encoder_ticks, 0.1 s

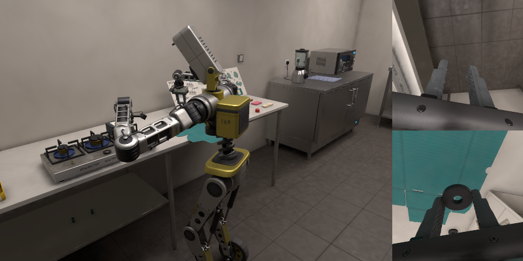R joints 95 59 -91 78 -100 97 -79, 503 -438 165, 3 -21 -98, 99 11 0, 41. L joints 54 72 -40 127 91 -108 102, 332 300 163, 0 0 -100, -77 63 0, 30. Torso joints 437. Base. Camera -520 1149 702, 46 -80 -37, -87 -49 -3
3132,2720,1017,2932,908,3148,1150,41,2663,2864,1588,3498,3078,815,3208,30,437,0,0,2048

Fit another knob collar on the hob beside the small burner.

3132,2720,1017,2933,908,3149,1150,31,2663,2864,1588,3498,3078,816,3207,30,437,0,0,2067
